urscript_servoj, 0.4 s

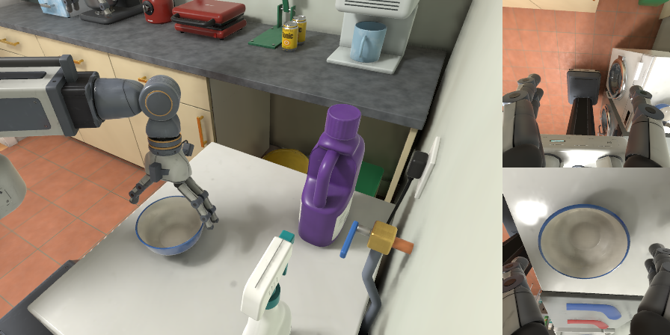R joints 52 86 18 -11 -92 28, 269 -524 79, -21 -3 -98, 17 -98 0, 126, tips 0 -92 134, 12 92 135, -12 92 135. L joints -19 113 191 0 -113 109, 581 -15 343, 0 0 -100, 0 -100 0, 126, tips 0 75 145, 12 -74 147, -12 -74 147. Torso joints 687. Camera -17 -896 574, 64 40 -65, 50 -86 -3
servoj([0.9096, 1.5054, 0.018, -0.1856, -1.6068, 0.4892]) # right
rq_move(0) # right
set_thumb([0.000, -0.092, 0.134]) # right
set_index([0.012, 0.092, 0.135]) # right
set_middle([-0.012, 0.092, 0.135]) # right
servoj([-0.3342, 1.9767, 0.191, -0.0004, -1.9776, 1.9048]) # left
rq_move(0) # left
set_thumb([0.000, 0.075, 0.145]) # left
set_index([0.012, -0.074, 0.147]) # left
set_middle([-0.012, -0.074, 0.147]) # left
set_torso([0.687])

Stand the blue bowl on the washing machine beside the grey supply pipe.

servoj([0.9206, 1.4457, 0.018, -0.1865, -1.5436, 0.4891]) # right
set_index([0.012, 0.090, 0.135]) # right
set_middle([-0.012, 0.091, 0.135]) # right
